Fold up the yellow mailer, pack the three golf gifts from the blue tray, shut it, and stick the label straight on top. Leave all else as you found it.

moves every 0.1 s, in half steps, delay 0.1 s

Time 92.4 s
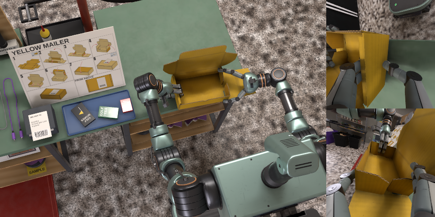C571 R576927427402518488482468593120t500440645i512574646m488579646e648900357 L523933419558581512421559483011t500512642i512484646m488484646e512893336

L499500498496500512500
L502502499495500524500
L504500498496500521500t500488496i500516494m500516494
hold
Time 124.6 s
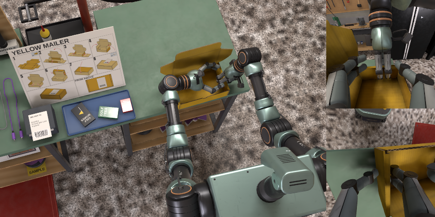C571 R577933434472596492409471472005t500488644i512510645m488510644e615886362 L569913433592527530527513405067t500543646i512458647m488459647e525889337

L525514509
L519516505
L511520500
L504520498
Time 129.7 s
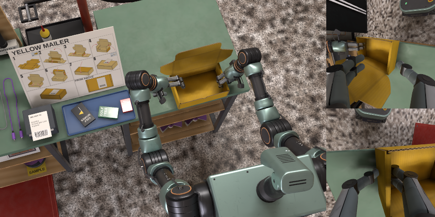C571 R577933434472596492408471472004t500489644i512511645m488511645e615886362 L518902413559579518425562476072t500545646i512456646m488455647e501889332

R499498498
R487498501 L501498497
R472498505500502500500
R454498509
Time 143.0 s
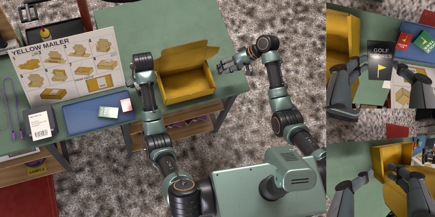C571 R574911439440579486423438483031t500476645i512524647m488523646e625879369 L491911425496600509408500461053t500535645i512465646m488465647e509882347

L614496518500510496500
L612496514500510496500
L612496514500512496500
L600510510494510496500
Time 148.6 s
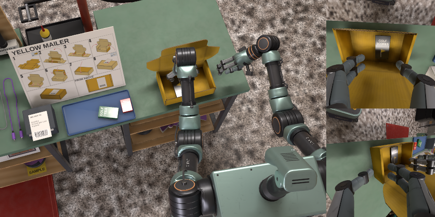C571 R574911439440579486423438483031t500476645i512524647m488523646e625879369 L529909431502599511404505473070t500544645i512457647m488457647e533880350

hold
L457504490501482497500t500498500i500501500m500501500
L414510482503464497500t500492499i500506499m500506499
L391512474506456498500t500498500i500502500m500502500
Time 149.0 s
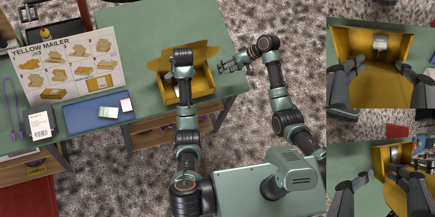C571 R574911439440579486423438483031t500476645i512524647m488523646e625879369 L520910429502599512408507461066t500541645i512458647m488458647e527882349

L390508470506456498500t500491499i500508499m500508499
L394504469506456498500t500501500i500501500m500501500
L397502465504456498500
L401500461504458498500t500504501
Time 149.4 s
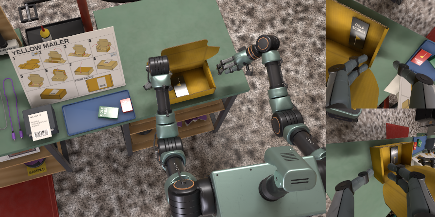C571 R574911439440579486423438483031t500476645i512524647m488523646e625879369 L498912424499599516425510434059t500538645i512462646m488462646e511887343

L399500456501456497500
L403502454500458496500m500499500
L402502452500458496500
L403502450498456494500
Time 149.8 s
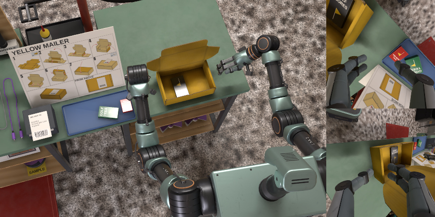C571 R574911439440579486423438483031t500476645i512524647m488523646e625879369 L477912414497599516450512415062t500541646i512461646m488461646e493887334

L407500448495456493500
L406502446493456494500
L410506445491458495500
L429528454484464494500
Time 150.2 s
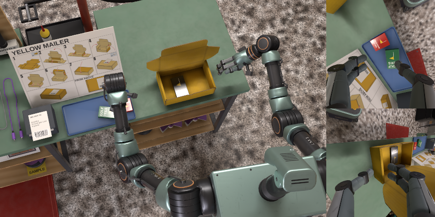C571 R574911439440579486423438483031t500476645i512524647m488523646e625879369 L457913404497599510479510403062t500541646i512461646m488461646e477883325

L454550467480474493500
L479538485485488495500
L496514495
hold
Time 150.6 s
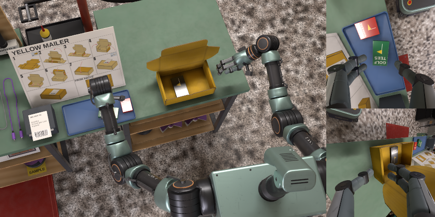C571 R574912439440579486423438483031t500476645i512524647m488523646e625879369 L450921400500600500491500400062t500541646i512461646m488461646e475881326

hold
hold
L501498497
L502508499
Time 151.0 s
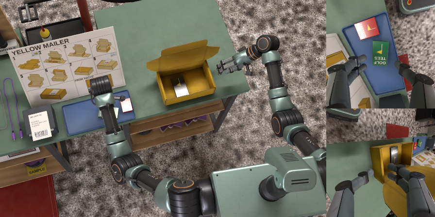C571 R574911439440579486423438483031t500476645i512524647m488523646e625879369 L450921399500600500491500400062t500541646i512461646m488461646e476881326

L504524498
L503538497
L503542497
L504538498
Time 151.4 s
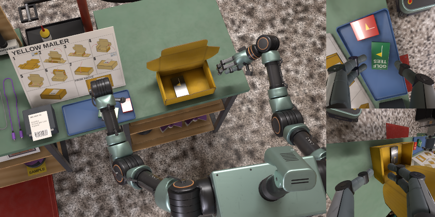C571 R574911439440579486423438483031t500476645i512524647m488523646e625879369 L450928399500600500491500400062t500541646i512461646m488461646e477883325

L504536498
L503530497
L501520497
L501512497
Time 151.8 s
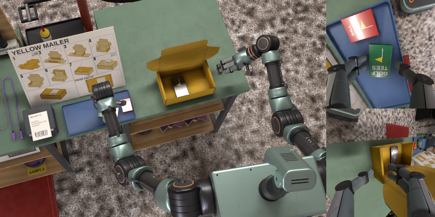C571 R574911439440579486423438483031t500476645i512524647m488523646e625879369 L450935399500600500491500400062t500541646i512461646m488461646e479885325

L502506499
L502502499
hold
hold
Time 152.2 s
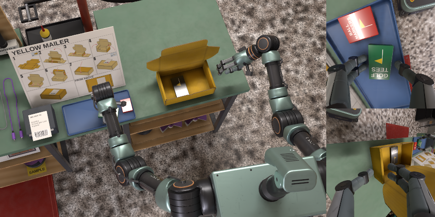C571 R574911439440579486423438483031t500476645i512524647m488523646e625879369 L450936399500600500491500400062t500541646i512462646m488461646e479885325

Lt500496500i500504501m500504501
Lt500492500i500502501m500506501
Lt500492499i500506500m500506500
Lt500485497i500513498m500513498
Lt500480494i500519496m500518496
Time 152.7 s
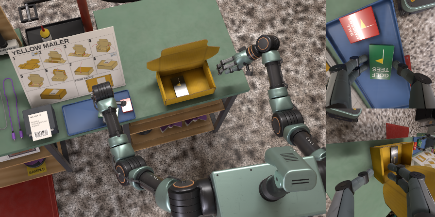C571 R574911439440579486423438483031t500476645i512524647m488523646e625879369 L450936400500600501491501400051t500533645i512465647m488465647e479885325

Lt500482495i500517497m500516497
Lt500482495i500516497m500516497
Lt500483496i500515497m500514497
Lt500484496i500513497
Lt500486497i500512498m500512498
L502494495t500488497i500510498m500510498
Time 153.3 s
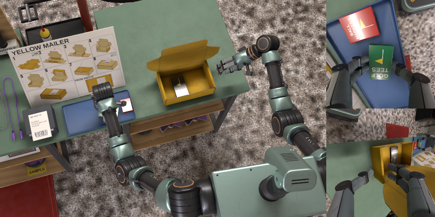C571 R574911439440579486423438483031t500476645i512524647m488523646e625879369 L450936400500600501491501400044t500530645i512469646m488469646e479885325

L502484495
L501468497
L500448500
L500422500507498501500
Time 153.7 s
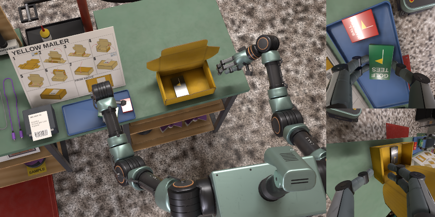C571 R573911439440579486423438483031t500476645i512524647m488523646e625879369 L450930399500600500491500400044t500531645i512469646m488469646e478884325

L506404504514502503500
L532412515515516505500
L563436530513530505500
L587462546509540507500
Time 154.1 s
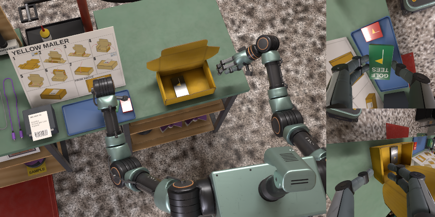C571 R573911438440579486423438482031t500476645i512524647m488523646e625879369 L456914403498599511480510402044t500531645i512469646m488469646e477883324

L596484553508544508500
L598492552505544507500
L598494548504542505500
L599494545502542506500
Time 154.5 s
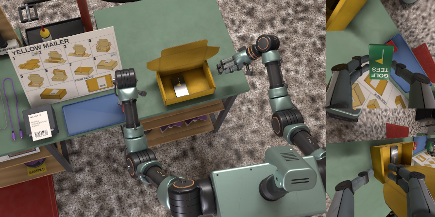C571 R574911439440579486423438483031t500476645i512524647m488523646e625879369 L477911414497599516450512414044t500531645i512469646m488469646e493887334

L598496543502542504500
L604496541499544503500
L605496538497544503500
L603496535497544503500
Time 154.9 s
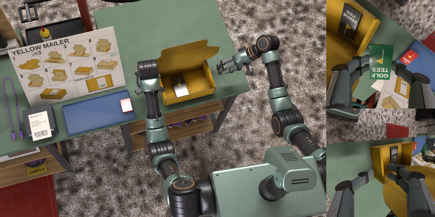C571 R574911439440579486423438483031t500476645i512524647m488523646e625879369 L498911423500599515426510434044t500531645i512469646m488469646e510886343

L604494530496544502500
L606496525494544502500
L605500523493544503500
L589522517484538504500
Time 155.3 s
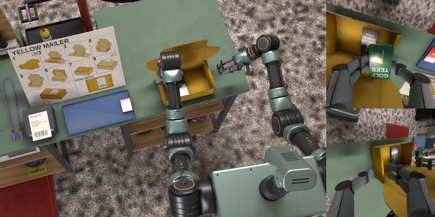C571 R574911439440579486423438483031t500476645i512524647m488523646e625879369 L520911429502599511408506461044t500531645i512469646m488469646e527882349

L566540512478528505500
L536532504484516504500
L511512500
hold
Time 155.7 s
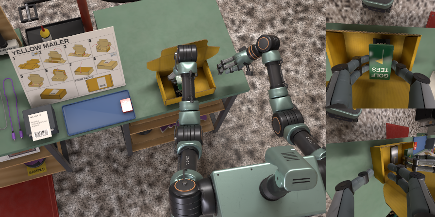C571 R574912439440579486423438483031t500476645i512524647m488523646e625879369 L529917431499600500404499473044t500531645i512469646m488469646e532877353

hold
hold
L501498497
hold
hold
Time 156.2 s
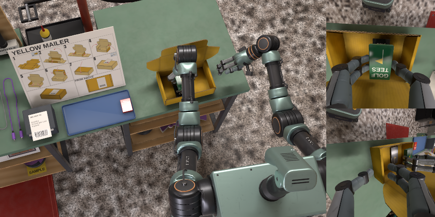C571 R574911439440579486423438483031t500476645i512524647m488523646e625879369 L529917431500600500404500473044t500531645i512469646m488469646e532877353

hold
L503520497
L503544497
L503558497
L501554497
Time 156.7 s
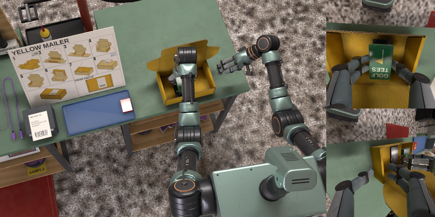C571 R574911439440579486423438483031t500476645i512524647m488523646e625879369 L529923431500600500404500473044t500531645i512469646m488469646e532878352

L499542498
L499532498
L499520498
L500514496
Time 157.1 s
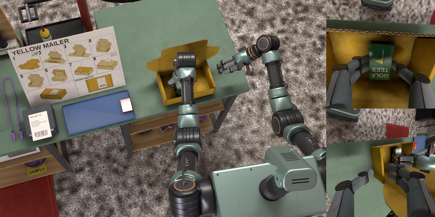C571 R574911439440579486423438483031t500476645i512524647m488523646e625879369 L529932431500600500404500473044t500531645i512469646m488469646e531879351

hold
hold
L499500498
hold
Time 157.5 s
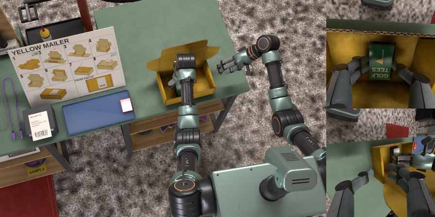C571 R574911439440579486423438483031t500476645i512524647m488523646e625879369 L529934431500600500404500473044t500531645i512469646m488469646e531879351

hold
Lt500490498i500508499m500508499
Lt500497500i500503500m500503500
Lt500501500i500499500m500499500
Lt500502500i500498500m500498500
Lt500503500i500497500m500497500
Lt500504500i500496500m500496500
Lt500507500i500494500m500494500
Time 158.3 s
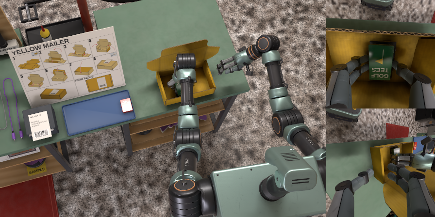C571 R574911439440579486423438483031t500476645i512524647m488523646e625879369 L529934431500600500404500473051t500534645i512466646m488466646e531879351

Lt500507500
Lt500504500i500497500
hold
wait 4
L501496497
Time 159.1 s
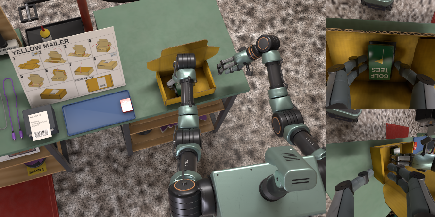C571 R574911439440579486423438483031t500476645i512524647m488523646e625879369 L529934431500600500404500473062t500540645i512461646m488461646e531879351

L501490497
L499476498
L499442498502500499500
L500410496506500498500
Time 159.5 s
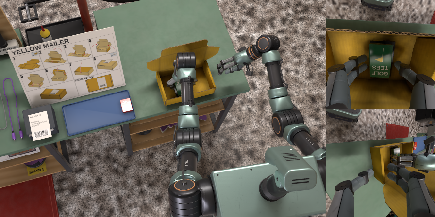C571 R574911439440579486423438483031t500476645i512524647m488523646e625879369 L529928431500600501404500473062t500540645i512461646m488461646e532879351

L500392496512500497500
L500398494516500496500
L500434496512500497500
hold
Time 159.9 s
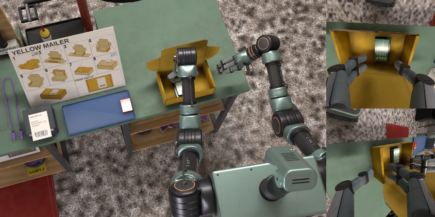C571 R574911439440579486423438483031t500476645i512524647m488523646e625879369 L529909431502599510404505473062t500540645i512461646m488461646e533880350

hold
hold
hold
hold
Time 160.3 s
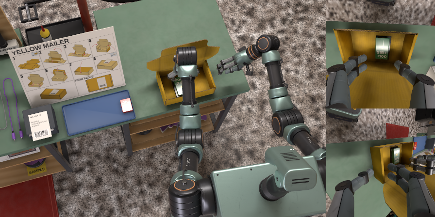C571 R574911439440579486423438483031t500476645i512524647m488523646e625879369 L529909431502599510404505473062t500540645i512461646m488461646e533879350

L470502491501480497500t500505500i500494500m500494500
L440506486502460495500
L423506482503450492500
L427504481501450493500
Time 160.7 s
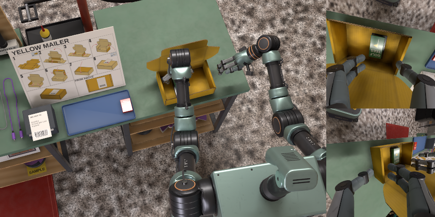C571 R574911439440579486423438483031t500476645i512524647m488523646e625879369 L519910429503599512413509452071t500545645i512456646m488456646e526882348

L429504480501450493500
L430502477502450495500
L431500475502452495500
L431500475502452495500
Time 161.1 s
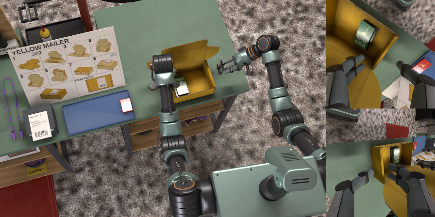C571 R574911439440579486423438483031t500476645i512524647m488523646e625879369 L505911425503599514436513424072t500545645i512456646m488456646e515886344

L430500473504450494500
L433502469504450494500
L432500468504450494500
L434500467502450495500
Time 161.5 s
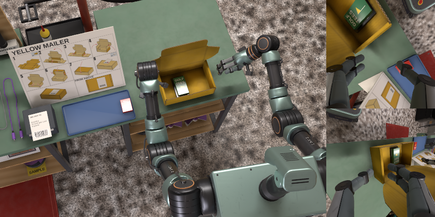C571 R574911439440579486423438483031t500476645i512524647m488523646e625879369 L490912419501598518468517407072t500545645i512456646m488456646e502888338

L436500466502452495500
L440502465502452495500
L441504464502450495500
L446508464498452496500
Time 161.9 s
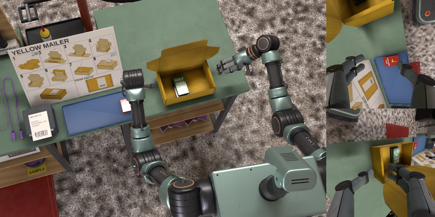C571 R574911439440579486423438483031t500476645i512524647m488523646e625879369 L477912412499598519503519402072t500545645i512456646m488456646e491889330

L457532470488460503500
L472552479479472507500
L489542489483486505500
L498514496
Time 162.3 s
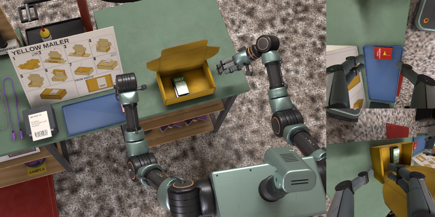C571 R574911439440579486423438483031t500476645i512524647m488523646e625879369 L470921408494599508524509403072t500545645i512456646m488456646e490889330

hold
hold
L501516497497498497500
L500534500492496492500
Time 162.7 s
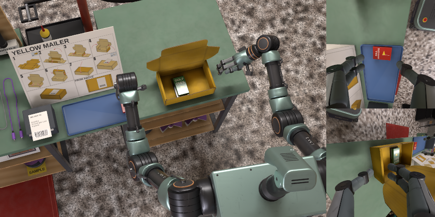C571 R574911439440579486423438482031t500476645i512524647m488523646e625879369 L469922408494600507525508403072t500545645i512456646m488456646e490889330

L500544500489496489500
L502542499492496490500
L502536499496498495500
L503530497
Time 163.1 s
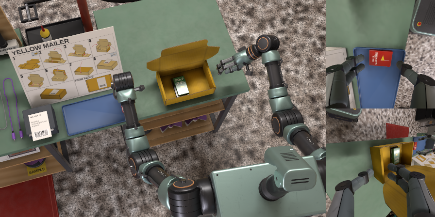C571 R574911439440579486423438483031t500476645i512524647m488523646e625879369 L469931408500600500528500404072t500545645i512456646m488456646e491888332

L501524497500500500500
L501518497
L502510499
L501506497
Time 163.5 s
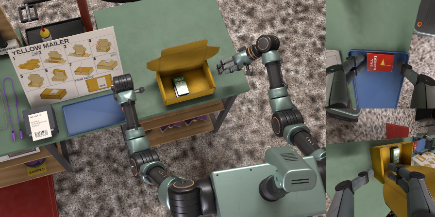C571 R574911439440579486423438483031t500476645i512524647m488523646e625879369 L469936408500600500528500404072t500545645i512456646m488456646e492888332

hold
hold
Lt500494500i500509500m500509500
Li500511500m500511500
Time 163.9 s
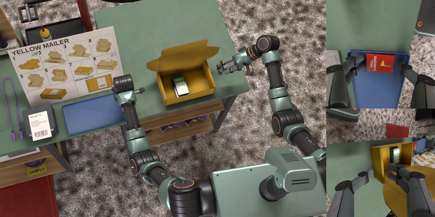C571 R574911439440579486423438483031t500476645i512524647m488523646e625879369 L469936408500600501528501404070t500544645i512456646m488456646e491888331

Li500505500m500506500
Lt500495500i500505500m500505500
Lt500495500i500504500m500504500
Lt500499500i500500501m500500501
Lt500493500i500505500m500506500
Lt500485498i500511499m500511499
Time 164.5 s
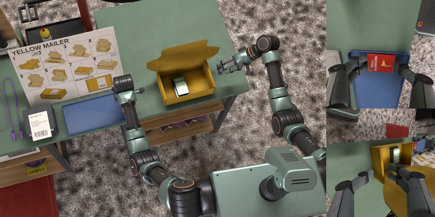C571 R574911439440579486423438483031t500476645i512524647m488523646e625879369 L469936408500600501528501404058t500538645i512463646m488463646e491888331

Lt500481496i500515497m500515497
Lt500486497i500512498m500513498
hold
Lt500488498m500511499
Li500511499
Lt500489498i500510499
hold
L501498497m500510499
L501492497
L501478497
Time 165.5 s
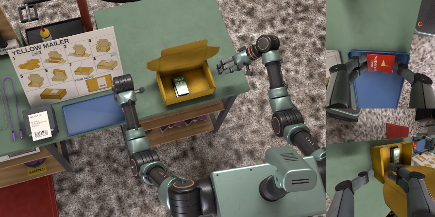C571 R574911439440579486423438483031t500476645i512524647m488523646e625879369 L469936408500600500528500404055t500536645i512464647m488464647e491888332

L501458497
L499434498507500501500
L497410499520498502500
L509404505528508504500
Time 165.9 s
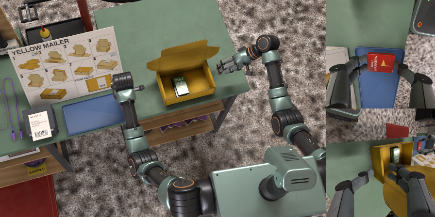C571 R574911439440579486423438483031t500476645i512524647m488523646e625879369 L469923408499600507528507404055t500536645i512464647m488464647e488888330

L531420513524526505500
L550446522515542505500
L561470531504548505500
L565486536500550506500
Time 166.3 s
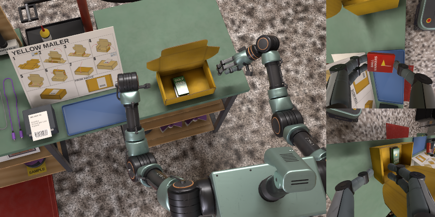C571 R574911439440579486423438483031t500476645i512524647m488523646e625879369 L477911413499598519503519402055t500536645i512464647m488464647e491888331

L567494535498552505500
L567496531496552506500
L569496530496552506500
L570496527498550505500
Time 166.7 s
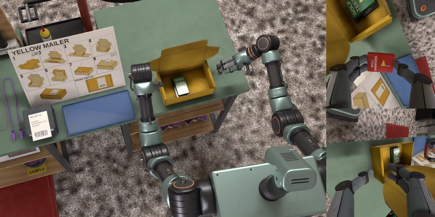C571 R574911439440579486423438483031t500476645i512524647m488523646e625879369 L491911420502599516466516407055t500536645i512464647m488464647e504887340

L572496526499552507500
L570496523499550507500
L570494523498550505500
L571496520498550505500
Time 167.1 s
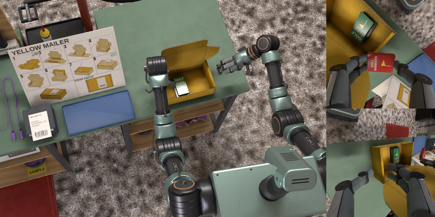C571 R574911439440579486423438483031t500476645i512524647m488523646e625879369 L506910426503599514434513426055t500536645i512464647m488464647e516885345

L572496517499550507500
L574498517499552507500
L576498516496552506500
L566512513492546506500
